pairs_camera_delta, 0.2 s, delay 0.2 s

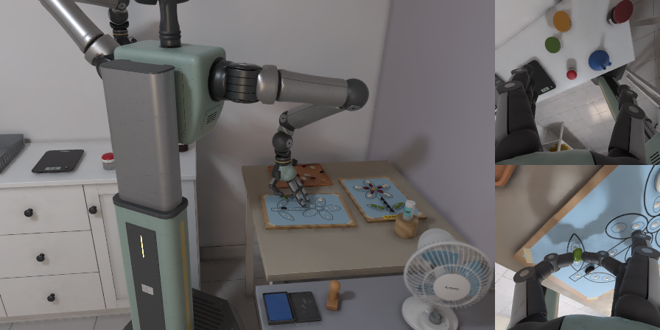R 145 127 1579, 7 92 39, 85 15 -50, 10, tips 0 -14 128, 23 85 142, 0 13 131, -23 88 141. L -514 -386 1706, -1 90 44, 91 19 -37, 126, tips 0 76 145, 23 -74 147, 0 -74 147, -23 -74 147. Base. Camera 839, 1 -90 -44

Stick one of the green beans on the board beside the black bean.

R: position x=+1 y=+14 z=+7 rotation rx=+0.0 ry=+0.3 rz=-0.6 grip=-10 thumb thumb_x=+0 thumb_y=+2 thumb_z=+0 index index_x=+0 index_y=+0 index_z=+0 middle middle_x=+0 middle_y=-6 middle_z=-3 ring ring_x=+0 ring_y=+3 ring_z=-2 | L: position x=+0 y=+0 z=+0 rotation rx=+0.1 ry=+0.0 rz=+0.0
